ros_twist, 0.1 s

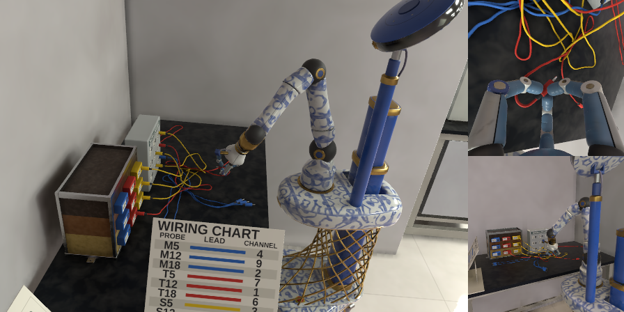R 473 -24 79, 40 -39 -83, -30 -91 28, 10, tips 0 -14 132, 9 6 130, -11 9 132. Base. Camera 710 1411 990, -17 -85 -50, -99 15 7

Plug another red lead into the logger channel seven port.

twist: {linear: {x: 0.084, y: 0.083, z: 0.018}, angular: {x: -0.02, y: 0.01, z: 1.11}}
gripper: {position: 0.000}
thumb: {thumb_x: 0.000, thumb_y: 0.000, thumb_z: 0.000}
index: {index_x: 0.000, index_y: 0.000, index_z: 0.000}
middle: {middle_x: 0.000, middle_y: 0.000, middle_z: 0.000}
cmd_vel: {linear: {x: 0.000, y: 0.000}, angular: {z: 0.00}}
